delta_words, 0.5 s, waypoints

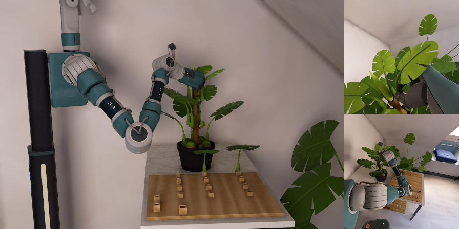R 103 221 1825, 17 59 79, 98 0 -21, 0, tips 15 38 124, 16 60 125, 7 45 63, -10 42 56, -22 42 51. Base. Camera 594, 0 19 98, 100 2 0

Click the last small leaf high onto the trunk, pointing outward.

R left 3 down 5 near 1 tipaway 1 cw 4t503516494i502483494m500500500r500501499l500500500 B500500500
